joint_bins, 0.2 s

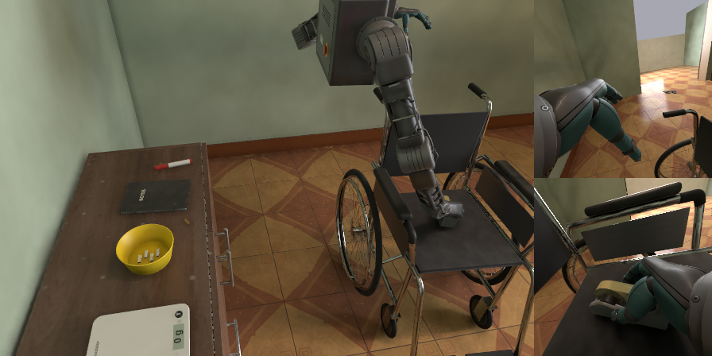R joints 20 24 -73 44 47 19 59, 457 -140 538, 14 70 -70, 98 -19 0, 52, tips 14 13 124, 21 80 125, 4 80 126, -13 81 122. L joints -39 41 52 133 77 -51 17, 414 431 1082, 43 -40 -81, -90 -21 -37, 96, tips 15 12 123, 21 -106 124, 4 -106 125, -13 -107 122. Torso joints 375. Base. Camera -332 -1270 1609, 3 79 -62, 100 -4 -1

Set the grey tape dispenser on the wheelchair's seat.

130 125 124 122 127 131 132 99 128 128 128 128 128 128 128 128 128 128 128 128 128 128 128 128 128 128 128 255 128 128 128 128 128 128 128 128 128 128 128 128 128 128 128 128
